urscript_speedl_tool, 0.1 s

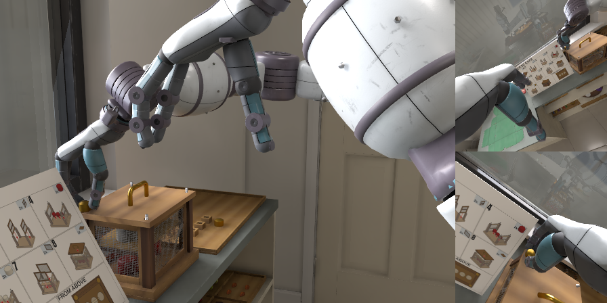R -287 354 1088, 3 100 -1, -95 4 30, 18, tips 21 39 153, 34 77 155, 9 79 154. L -26 133 665, 0 100 -1, 94 0 -33, 119, tips 21 14 152, 30 -130 154, 6 -130 154. Base. Camera 543, 0 23 97, 100 0 0

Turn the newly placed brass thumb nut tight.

speedl(in_tool([0.000, 0.000, 0.000, 0.02, 0.09, 1.44]), a=5) # right
rq_move(249) # right
set_thumb([0.002, -0.011, -0.003]) # right
set_index([0.000, 0.000, 0.000]) # right
set_middle([0.000, 0.000, 0.000]) # right
speedl(in_tool([0.000, 0.000, 0.000, 0.00, 0.00, 0.00]), a=5) # left
rq_move(0) # left
set_thumb([0.000, 0.000, 0.000]) # left
set_index([0.000, 0.000, 0.000]) # left
set_middle([0.000, 0.000, 0.000]) # left
set_base([0.000, 0.000, 0.00])
